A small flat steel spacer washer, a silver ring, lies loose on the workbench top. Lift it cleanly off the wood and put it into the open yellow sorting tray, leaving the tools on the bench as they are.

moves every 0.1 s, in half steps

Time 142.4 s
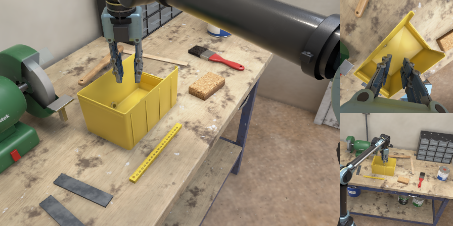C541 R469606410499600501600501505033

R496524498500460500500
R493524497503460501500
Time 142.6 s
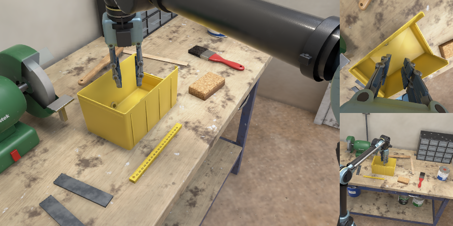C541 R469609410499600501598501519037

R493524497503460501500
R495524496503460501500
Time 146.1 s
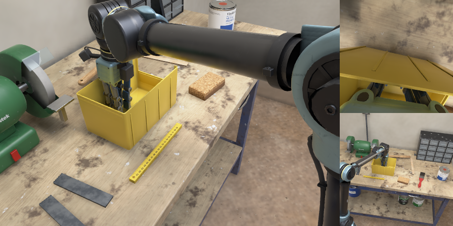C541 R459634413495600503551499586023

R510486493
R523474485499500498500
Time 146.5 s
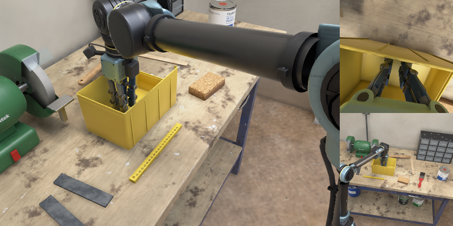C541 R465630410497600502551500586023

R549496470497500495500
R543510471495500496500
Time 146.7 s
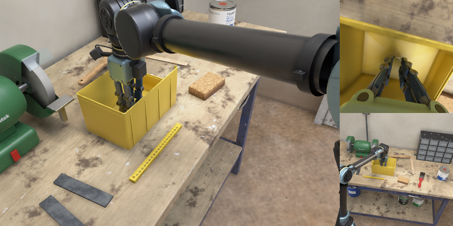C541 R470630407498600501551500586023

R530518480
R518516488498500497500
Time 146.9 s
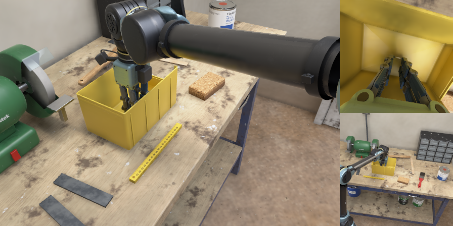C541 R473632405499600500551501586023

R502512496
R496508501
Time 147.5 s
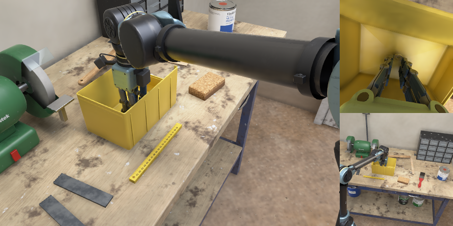C541 R471635406500600500551500586023

hold
hold
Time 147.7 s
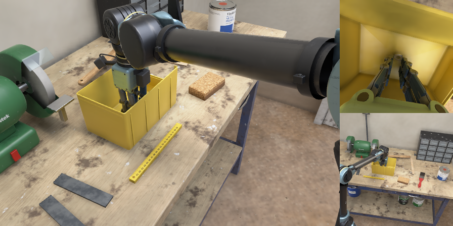C541 R471635406500600500551500586023

R501494497500500500507
R501492497
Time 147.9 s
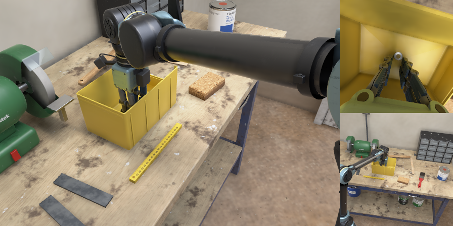C541 R471635405500600499551500586030

R502484499
R500474500500500500508
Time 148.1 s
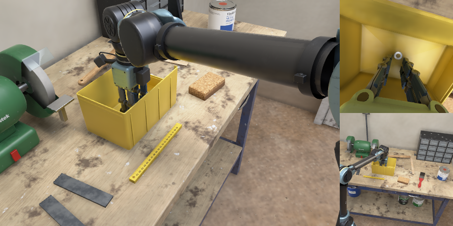C541 R472633406500600499551500586033

R501448497
R501422497
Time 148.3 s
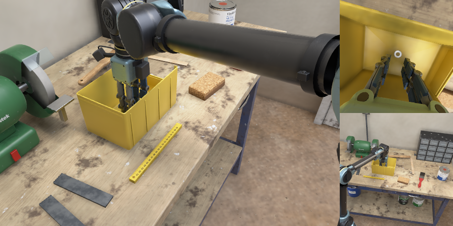C541 R471627406500600499551501586038

R501398497
R499386498
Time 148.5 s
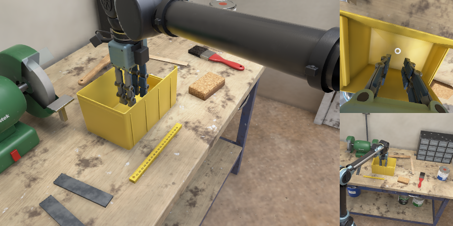C541 R471617406500600499551501586038

R501378497
R501378497500500500540
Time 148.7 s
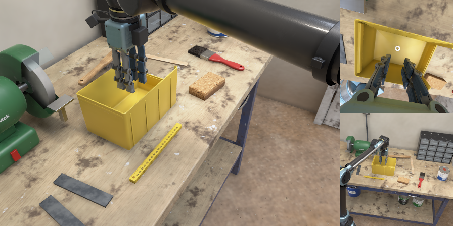C541 R471605406500600499551501586038

R501384497500500500540
R501396497500500500540
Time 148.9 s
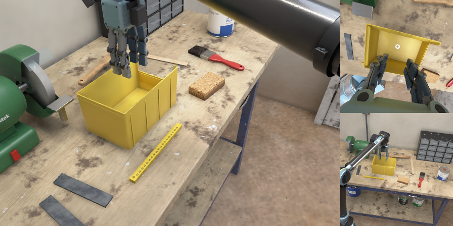C541 R471593406500600499551501586065

R501434497500500500540
R501474497501500502540
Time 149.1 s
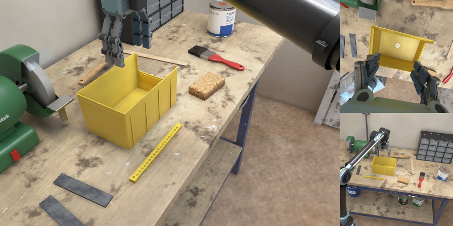C541 R471588405500600499551501586097

R499498498501500502528
hold
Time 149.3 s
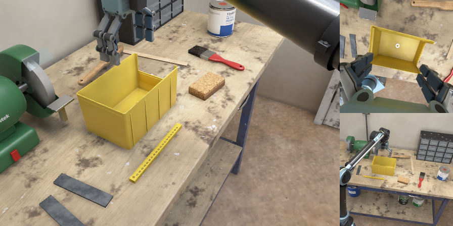C541 R471588405500600499551501586120

R500498500
hold
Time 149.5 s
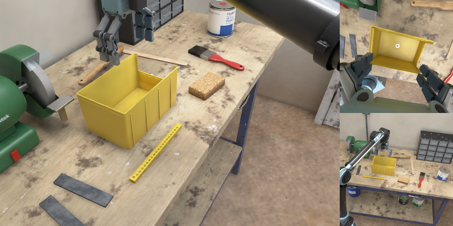C541 R471588406500600499551501586120

hold
hold
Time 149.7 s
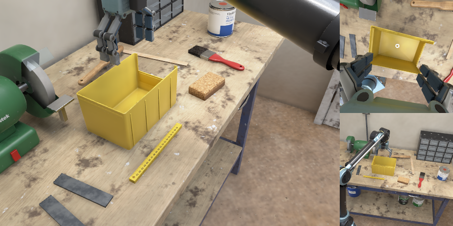C541 R472588406500600499551501586120

hold
hold
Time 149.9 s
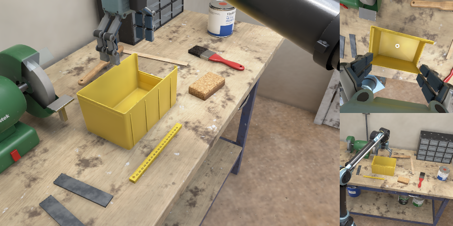C541 R472588406500600499551501586120

hold
hold
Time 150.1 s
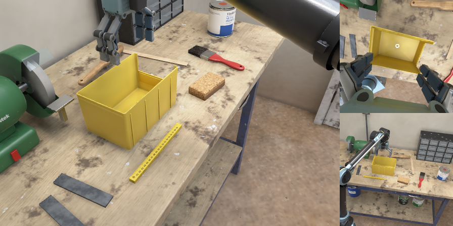C541 R471588406500600499551501586120

done
